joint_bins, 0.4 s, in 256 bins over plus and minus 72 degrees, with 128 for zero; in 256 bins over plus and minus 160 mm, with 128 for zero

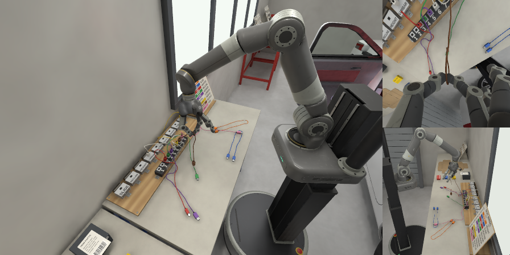R joints 4 26 -12 102 -3 72 110, 558 -73 312, -9 20 -98, -91 -41 -1, 0, tips 0 -11 176, 30 100 174, 0 7 178, -30 100 173. Torso joints 894. Base. Camera 528 639 951, 4 -76 -65, -100 -4 -1

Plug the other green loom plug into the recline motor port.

128 128 128 128 128 128 128 0 128 128 128 128 128 128 128 128 128 128 128 128 128 128 128 128
